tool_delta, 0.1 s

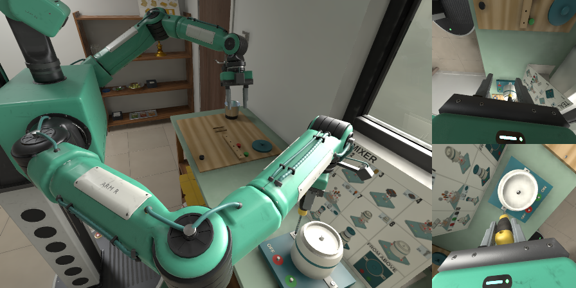R 266 453 397, 5 100 -3, -47 0 -88, 32. L 88 335 740, 8 93 -36, 98 -1 21, 50. Base. Camera 647, 1 57 82, 100 -3 0

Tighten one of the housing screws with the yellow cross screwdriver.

R500501502499499526468 L500500500 B500500500
